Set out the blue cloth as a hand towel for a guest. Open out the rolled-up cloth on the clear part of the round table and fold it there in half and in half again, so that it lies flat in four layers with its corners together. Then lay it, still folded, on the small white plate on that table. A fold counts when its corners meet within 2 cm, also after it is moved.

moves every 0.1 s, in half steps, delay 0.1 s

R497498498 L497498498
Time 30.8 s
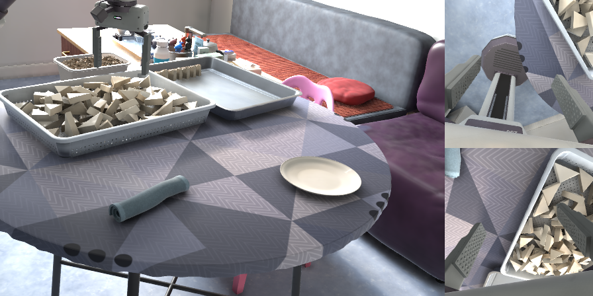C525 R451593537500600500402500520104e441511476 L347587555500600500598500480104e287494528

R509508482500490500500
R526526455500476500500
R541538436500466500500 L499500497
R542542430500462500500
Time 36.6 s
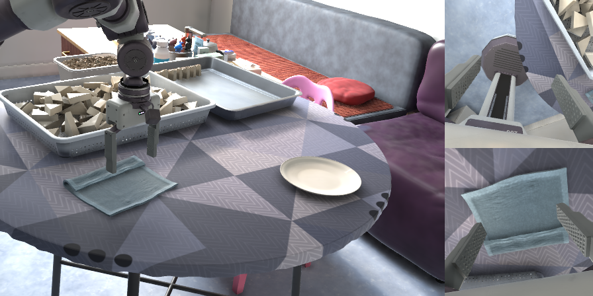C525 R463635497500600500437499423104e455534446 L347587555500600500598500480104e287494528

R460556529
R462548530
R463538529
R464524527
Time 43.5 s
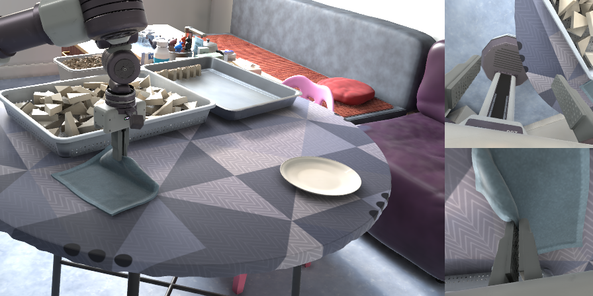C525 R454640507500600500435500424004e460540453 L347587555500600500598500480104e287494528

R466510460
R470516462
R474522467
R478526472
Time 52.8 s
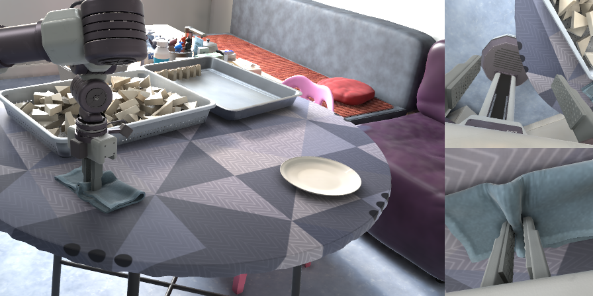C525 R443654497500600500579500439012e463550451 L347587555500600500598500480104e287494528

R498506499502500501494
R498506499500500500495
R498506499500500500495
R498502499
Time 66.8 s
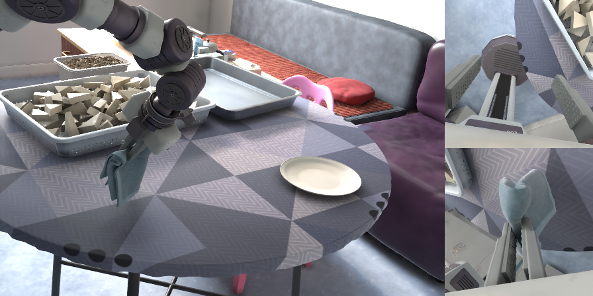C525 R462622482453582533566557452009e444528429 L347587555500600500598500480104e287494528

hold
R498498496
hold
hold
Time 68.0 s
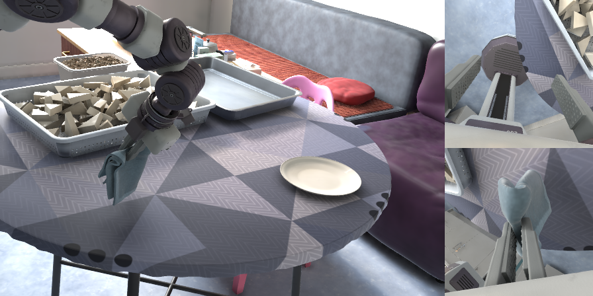C525 R462622482453582533566557452009e444528429 L347587555500600500598500480104e287494528

R503498502502502501500
R526494514500516500500
R552490526500530500500
R568486531500538500500
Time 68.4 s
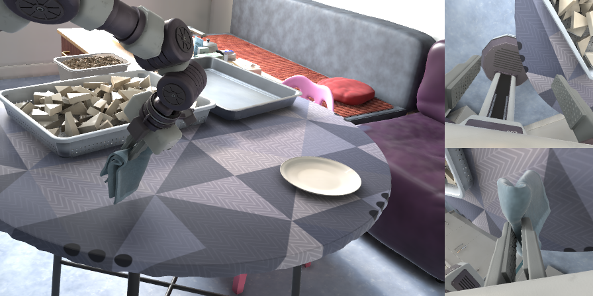C525 R466621484456582536563557447009e445530428 L347587555500600500598500480104e287494528

R572486531503538499500
R571488533503540499500
R571488533503540502500
R570488532503540502500
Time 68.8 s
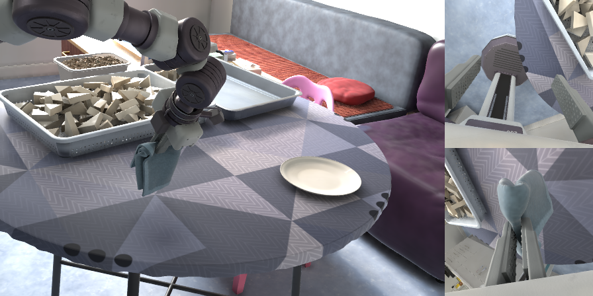C525 R481619491467581548546558433009e448537427 L347587555500600500598500480104e287494528

R571490530504540500500
R571490533504540500500
R572490531506540502500
R571492530506538502500
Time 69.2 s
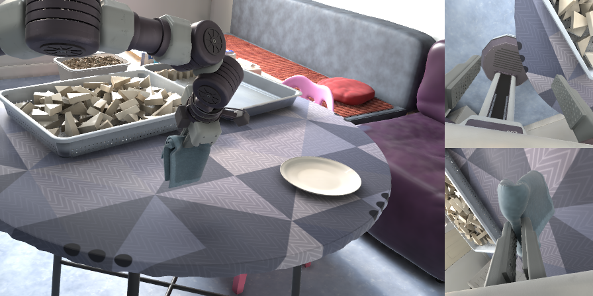C525 R496618497480579558526561425009e452543428 L347587555500600500598500480104e287494528

R571492530509540501500
R571492530509540501500
R571494530509540501500
R571496530508540498500
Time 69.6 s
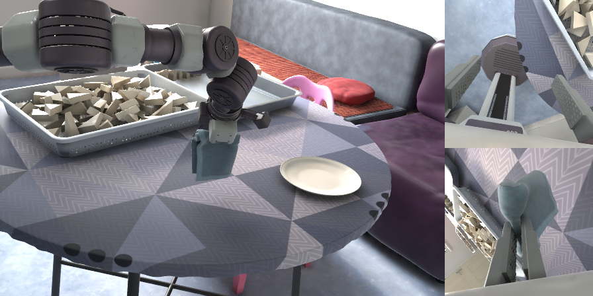C525 R511616504496576565505565424009e455550429 L347587555500600500598500480104e287494528

R571496530508540498500
R569496529509538496500
R569494529512538496500
R569496529514538497500
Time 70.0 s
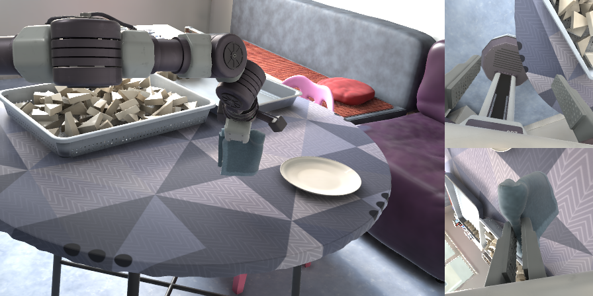C525 R526616510515572568486570430009e458556432 L347587555500600500598500480104e287494528

R570496528514538497500
R570496528510538495500
R568496527510538492500
R568494527511538490500
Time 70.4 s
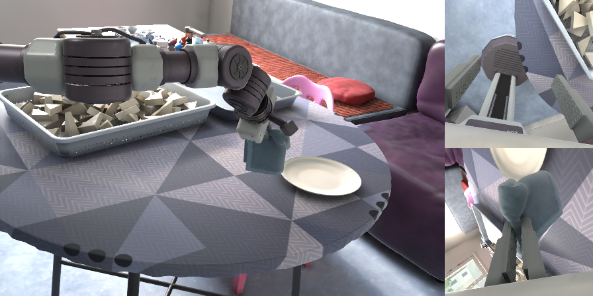C525 R541616516534566567471575441009e461562436 L347587555500600500598500480104e287494528

R568494527513538491500
R568494527514538490500
R567496526514536490500
R567500526513536487500
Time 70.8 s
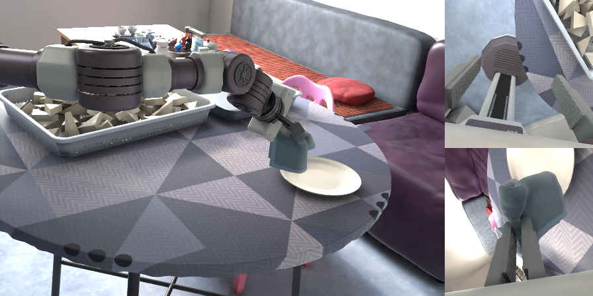C525 R555616522555558561463582456009e464567443 L347587555500600500598500480104e287494528

R567504526513536487500
R565506524511538486500
R565508524509538486500
R563512523508536484500
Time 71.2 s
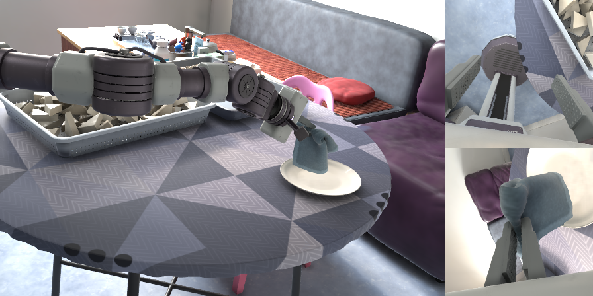C525 R569617527573548549461588473009e467573456 L347587555500600500598500480104e287494528

R563512523509534482500
R563512523511534479500
R557510522511530479500
R535506512507520485500
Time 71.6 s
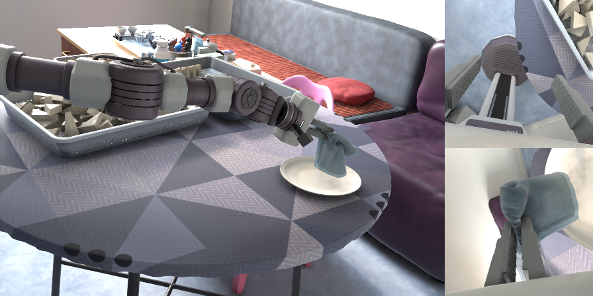C525 R583620532587536533466593487009e468583476 L347587555500600500598500480104e287494528

R511498502503510492500
hold
hold
hold
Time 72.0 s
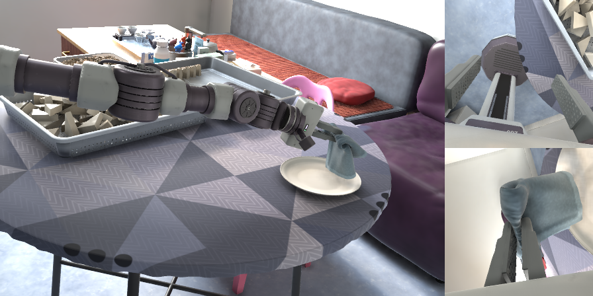C525 R586621533591531527470595491009e467585480 L347587555500600500598500480104e287494528

R496498500501500498500
hold
hold
R497496498
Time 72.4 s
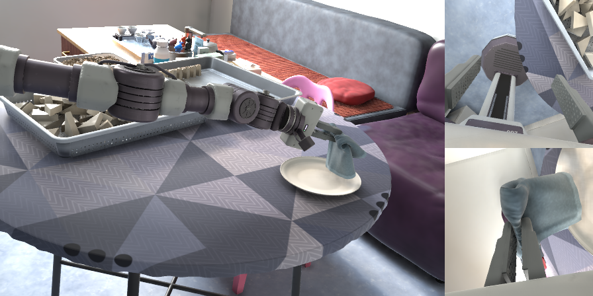C525 R586621533591531527470595491009e467585480 L347587555500600500598500480104e287494528

hold
hold
hold
hold
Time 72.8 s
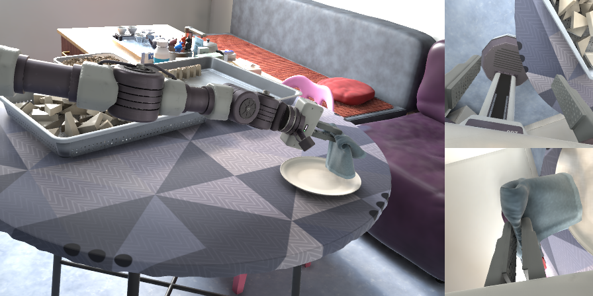C525 R586621533591531527470595491009e467585480 L347587555500600500598500480104e287494528

hold
hold
hold
hold
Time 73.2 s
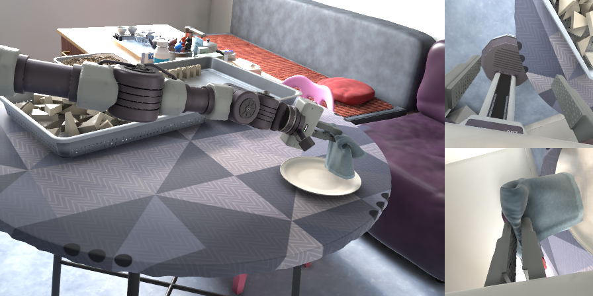C525 R586621533591531527470595491009e467585480 L347587555500600500598500480104e287494528

hold
hold
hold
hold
